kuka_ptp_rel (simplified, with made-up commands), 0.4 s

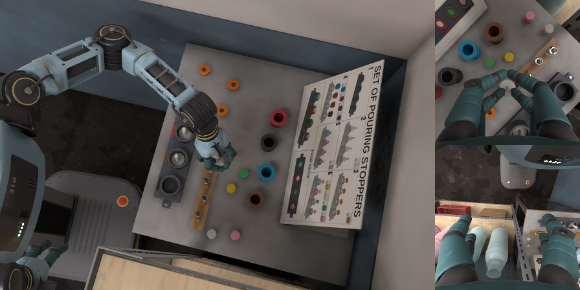R joints 106 42 -54 132 -46 113 -167, 234 -134 348, 0 0 -100, 0 100 0, 112, tips 19 -66 131, 19 66 131, -19 66 131, -19 -66 131. L joints 43 51 -40 104 -110 81 -103, 532 210 103, 28 -32 -91, -76 -64 -1, 0, tips 19 6 131, 19 -7 130, -19 -12 131, -19 13 131. Torso joints 686. Base. Camera 573 -37 1295, -5 24 -97, 99 16 -1

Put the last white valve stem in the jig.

R: PTP_REL {A1 -0.04, A2 0.03, A3 -0.01, A4 -0.02, A5 -0.04, A6 0.02, A7 -0.06}
L: PTP_REL {A1 -4.66, A2 2.80, A3 -1.72, A4 17.34, A5 -3.47, A6 0.19, A7 12.23}
L: GRIP(0.3)
